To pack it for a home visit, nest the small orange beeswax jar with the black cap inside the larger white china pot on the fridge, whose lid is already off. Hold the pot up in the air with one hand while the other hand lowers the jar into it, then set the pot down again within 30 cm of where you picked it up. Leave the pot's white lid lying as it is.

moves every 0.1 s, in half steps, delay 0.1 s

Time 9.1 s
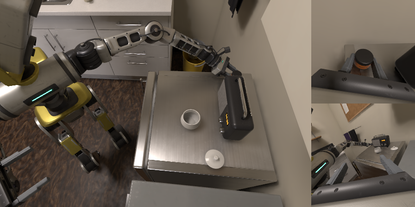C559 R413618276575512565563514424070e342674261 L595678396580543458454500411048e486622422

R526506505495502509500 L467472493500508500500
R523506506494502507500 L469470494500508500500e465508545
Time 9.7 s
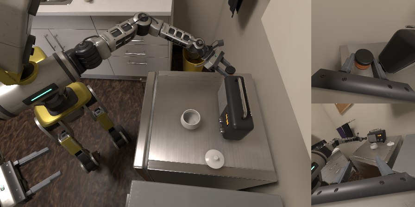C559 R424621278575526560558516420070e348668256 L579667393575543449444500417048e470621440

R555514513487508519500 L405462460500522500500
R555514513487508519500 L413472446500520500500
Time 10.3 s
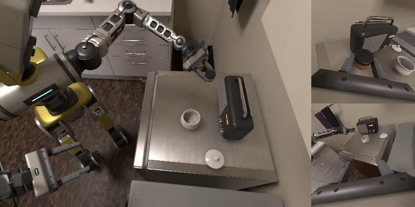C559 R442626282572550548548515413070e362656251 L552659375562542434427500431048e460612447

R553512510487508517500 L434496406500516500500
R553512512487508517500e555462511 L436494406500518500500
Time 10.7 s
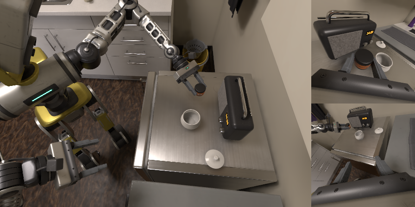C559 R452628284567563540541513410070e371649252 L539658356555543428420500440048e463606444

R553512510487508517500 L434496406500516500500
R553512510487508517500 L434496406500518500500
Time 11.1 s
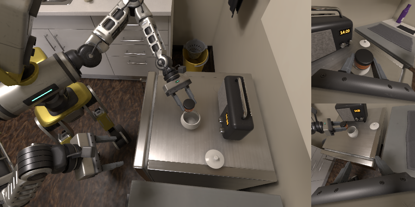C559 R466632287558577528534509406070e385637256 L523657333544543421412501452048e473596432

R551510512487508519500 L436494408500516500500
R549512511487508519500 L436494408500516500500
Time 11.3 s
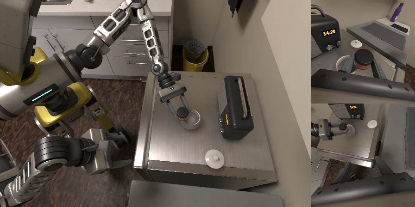C559 R470632288554581524531507405070e387634258 L517656326540542419410500456048e476595429

R549512511488508515500 L437494411500516500500e543504441
R551512512488506513500 L440492414500516500500e540508436
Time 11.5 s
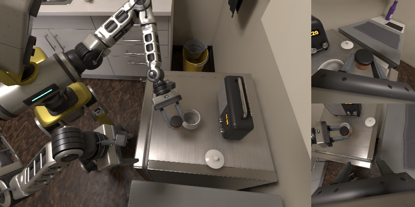C559 R477634289547587516527504404070e395626265 L508656314534543416407500462048e483594419

R551514512491504510500e534454542 L442494416498516499500e537498431
R547516511497502505500e526464536 L447494426498516499500e528490427
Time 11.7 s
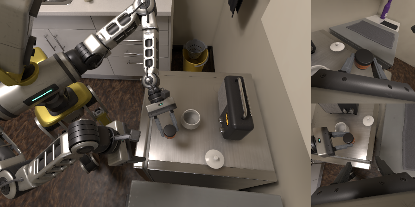C559 R481635291544589513525502403070e398624268 L503655307531543415406500466048e485594415

R537516508498502501500 L455494436500512500500e521490437
R527512507 L470494457500508500500e512492456
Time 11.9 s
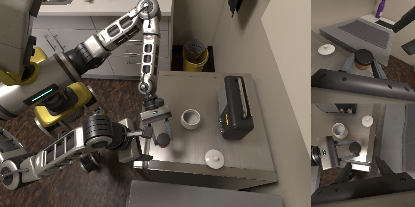C559 R488638292541591511524501403070e402619274 L496655297525543413404500473048e489593403

R517508505500500500500 L482496474498506499500e505492472
R508504502 Le501496488
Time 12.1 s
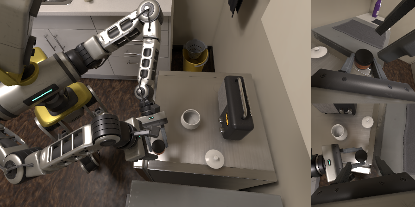C559 R490639292541591510524500403070e402618275 L494655293523543413403500474048e490592401

hold
L500500500
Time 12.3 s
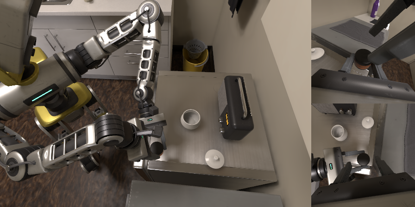C559 R491639293541591510524500403070e403618276 L493654292522542412403500476048e490592400

L500500500
R500502500
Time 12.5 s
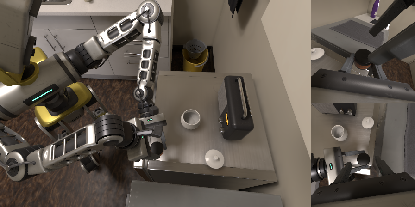C559 R491639293541591510524500403070e403618276 L493654292522542412403500476048e490592400

R504514501
R506526502
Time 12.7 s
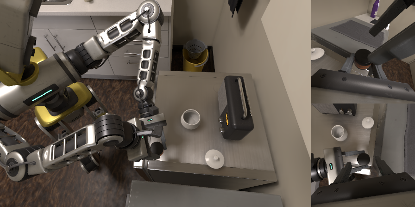C559 R491639293541591510524500403070e403619276 L493654292522542412403500476048e490592400

R508534502
R508536502
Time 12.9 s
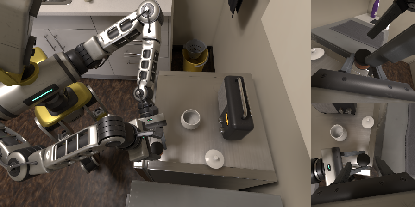C559 R492643293541591510524500403070e403621276 L493654292522542412403500476048e490592400

R508532502
R505526503
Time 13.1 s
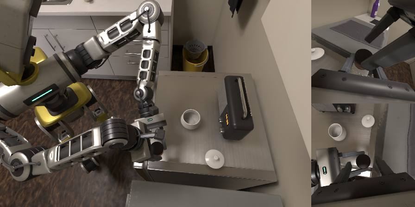C559 R492647293541591510524500403070e403622276 L493654292522542412403500476048e490592400

R503516503
R502510501
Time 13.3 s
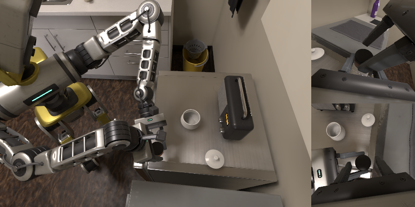C559 R493649293541591510524500403070e403623276 L493654292522542412403500476048e490592400

hold
hold
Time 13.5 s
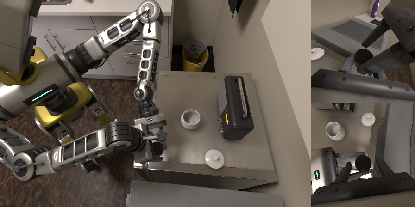C559 R493650293541591510524500403070e403624277 L493654292522542412403500476048e490592400

R500500500500502500470
hold
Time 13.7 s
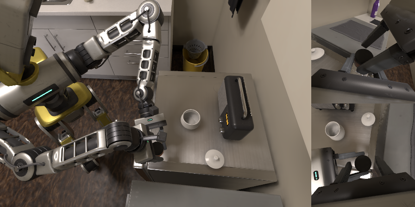C559 R493650293541591510524500403070e403624277 L493654292522542412403500476048e490592400

hold
hold
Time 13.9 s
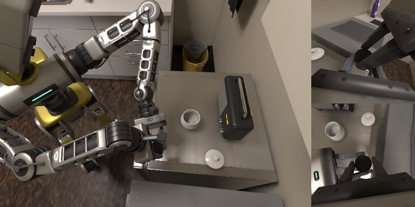C559 R493650294541591510523500403047e403624277 L493654292522542412403500476048e490592400

hold
hold
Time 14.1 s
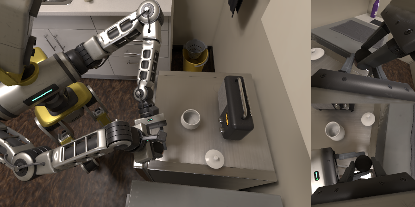C559 R493650294541591510523500403047e403624277 L493654292522542412403500476048e490592399

R500500500500500500490 L500500500500500500520
hold
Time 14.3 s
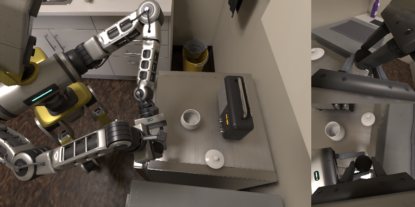C559 R493650293541591510523500403047e403624277 L493654291522542412403500476055e490592399

hold
hold
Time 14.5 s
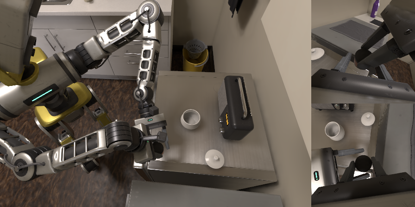C559 R493650293541591510523500403047e403624277 L493654291522542412403500476068e490592399

L499502504
L496508515
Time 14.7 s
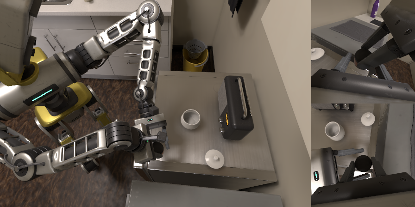C559 R493650293541591510523500403047e403624277 L493654292522542412403500476068e490592399

L496514532500500500540
L502516552500500500540
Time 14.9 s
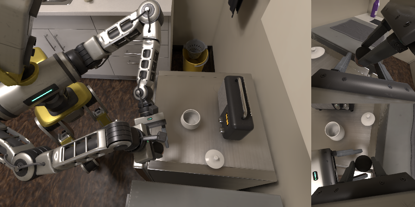C559 R493650293541591510523500403047e403624277 L492656294522542412403500476068e490592401

L511514565501498498538
L520504563
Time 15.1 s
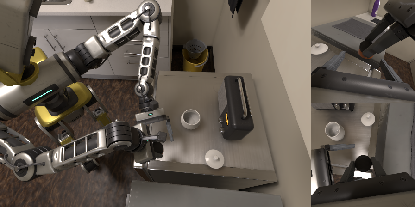C559 R493650294541591510523500403047e403624277 L493658302523542412403500475110e488597412

L528496557
L533494554502498501500
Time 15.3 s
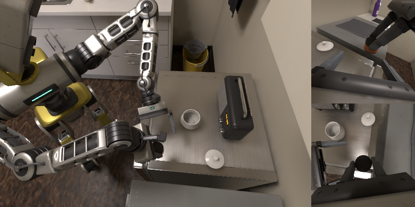C559 R493650294541591510523500403047e403624277 L495657307523542412403501475110e486598416

L537496555
L539496556
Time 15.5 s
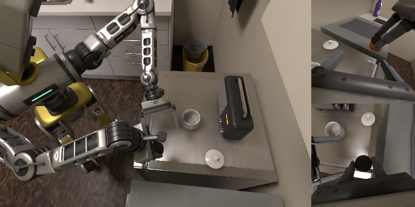C559 R493650294541591510523500403047e403624277 L500657314523542412403501475110e480598425

L539498556500498500500
L539502556500496500500
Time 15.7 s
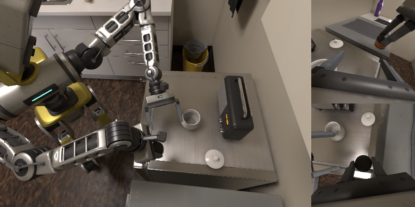C559 R493650294541591510523500403047e403624277 L504656320524542412403501474110e476600431

L537506555
L537508555
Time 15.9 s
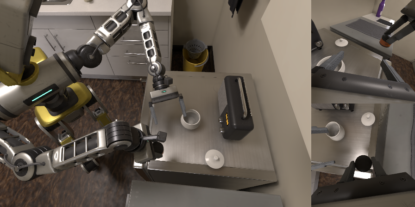C559 R493650294541591510523500403047e403624277 L507657325524542413404501473110e474601433

L543510565500498500500
L552514578500496500500e459528539
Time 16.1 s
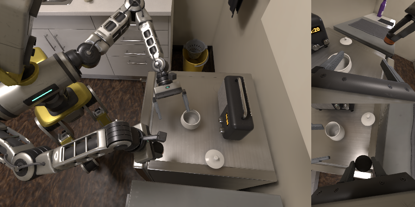C559 R493650294541591510523500403047e403624277 L511658331525542413404501473110e470605438

L552518578500496500500e469522525
L549524571e479524517
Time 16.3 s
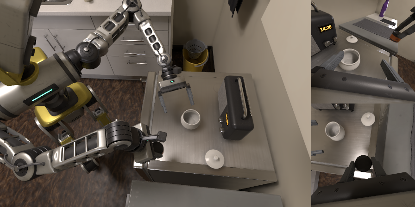C559 R493650294541591510523500403047e403624277 L519660342526542413404500471110e464610444

L538534545502498501500e491528510
L524544519e506528500
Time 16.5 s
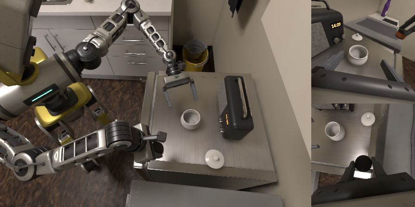C559 R493650294541591510523500403047e403624277 L523663348527542413404500471110e463613445

L513542499e514522493
L506530493e515514492
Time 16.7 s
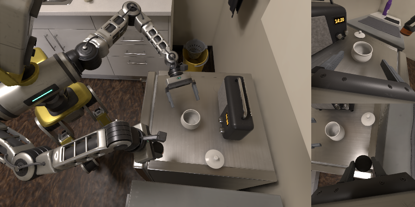C559 R493650294541591510523500403047e403624277 L524667348527543414404500471110e464615444

L501516496e507506496
hold
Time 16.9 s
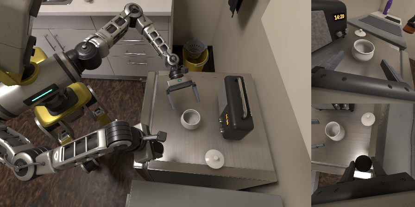C559 R493650294541591510523500403047e403624277 L525670347527543414404500471110e465617443

hold
hold
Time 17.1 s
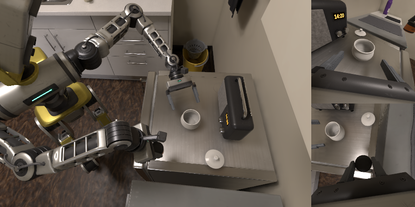C559 R493650294541591510523500403047e403624277 L525670347527543414404500471110e466617443

hold
L507512481
L512524462498500499500
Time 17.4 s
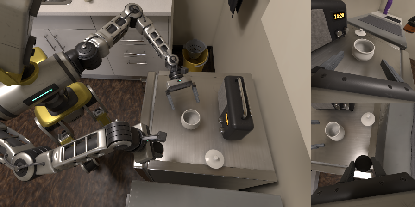C559 R493650294541591510523500403047e403624277 L525671347527543414404501470110e466617443

R501500498 L516532448
L518534447
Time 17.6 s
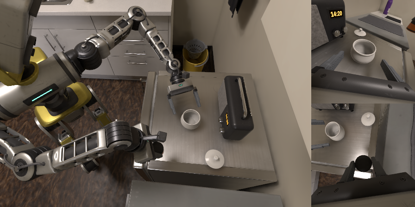C559 R493650293541591510523500403047e403624277 L527675340527542413404500471110e472620439

L517528451
L513520458500498500500
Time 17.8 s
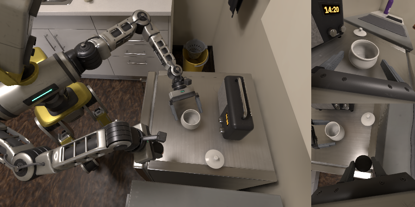C559 R493650293541591510523500403047e403624277 L529678335527542413404500471110e476622434

L508512471
L504504485
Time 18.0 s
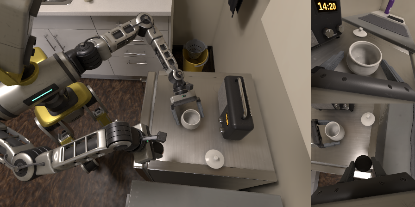C559 R493650293541591510523500403047e403624277 L530679331527542413405500470110e478623433

L502502494
L501500498
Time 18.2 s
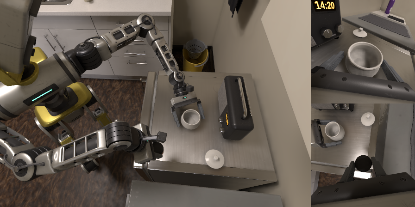C559 R493650293541591510523500403047e403624277 L530680330527542414405500470110e480623431

hold
L500500500499500502469
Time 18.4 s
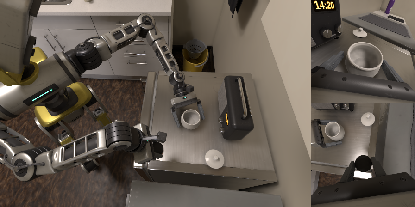C559 R493650293541591510523500403047e403624277 L530680330528542414405500470110e480623431

L500500500
hold
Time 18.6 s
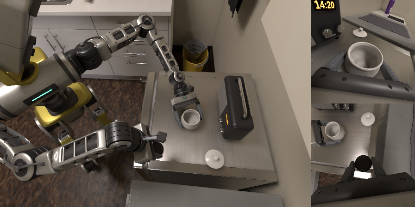C559 R493650293541591510523500403047e403624277 L530680330527542414405500470088e480623431

hold
hold
hold
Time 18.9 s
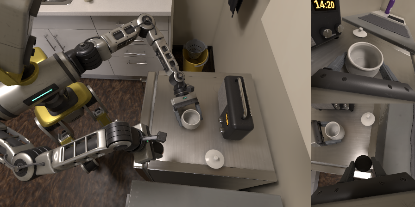C559 R493650293541591510523500403047e403624277 L530680330527542414405500470088e480623431

R503496511500498494500 L500480500502502494500
R508492525500494485500 L500458500503504488500
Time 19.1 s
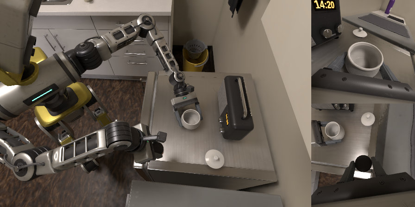C559 R493650294541590510524500403047e403624277 L530679330527542414405500470088e480623431

R513488537500492477500 L496442499505506483500
R517484544501492473500 L494438498506508479500
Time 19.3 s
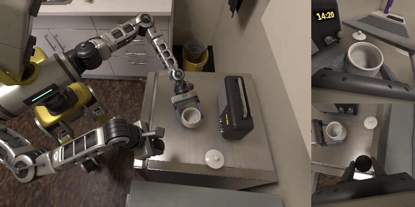C559 R495649297547587511526498404047e403625276 L530674330528542414404506472088e479622432

R519484551501490471500 L490448499507508473500
R519482553500490469500 L486462496506510471500
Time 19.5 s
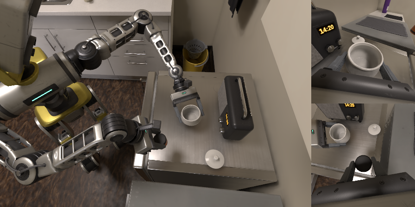C559 R497647304558580514530495405047e402629275 L529667330529542414405518476088e476618434

R517482552500490469500 L485472494506510469500
R517482552502490469500 L483476495508510469500
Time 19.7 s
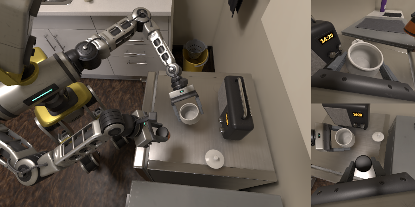C559 R499646308565575515532491406047e401630274 L528664330530541414406526479088e476618435

R517482552502490469500 L482478497508510469500
R517482552502490469500 L483478495508512469500
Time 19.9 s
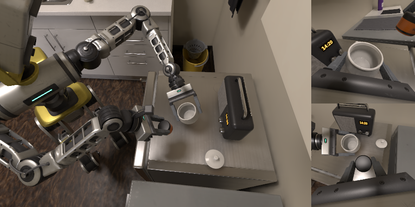C559 R501644314572567518534488407047e401633274 L526662329532540414409538484088e475616436

R517480552500490469500e499510502 L485478496508510469500
R516480550500490471500e499506502 L485480496508510471500
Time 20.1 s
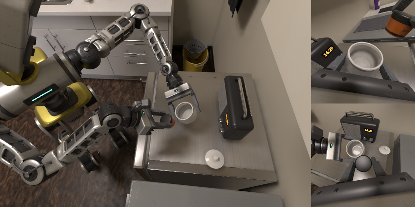C559 R503641321580556522537483408047e401636275 L524659329534538414415552490088e474613436

R511482542500490475500e500512506 L483482495507510475500
R510486538501492480500e501504504 L488484497506508479500
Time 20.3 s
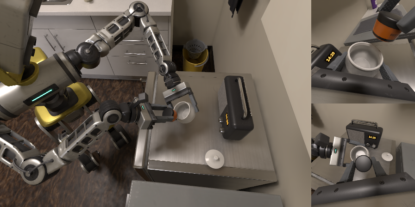C559 R504640325584549524538480410047e401636275 L522658329534537414419559494088e474611436

R508492525500496484500e501496498 L490490497504504485500
R504496516501496490500e499494496 L494492498503502490500
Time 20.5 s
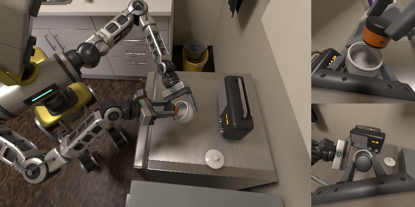C559 R506638329587542526538477411047e401637276 L521656328535537414424565497088e473608436

hold
R500498500
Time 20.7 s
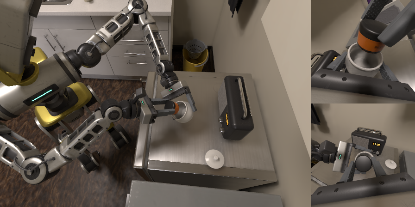C559 R506638330587540528539477411047e401636276 L521656328535537414426567498088e473607436

hold
hold
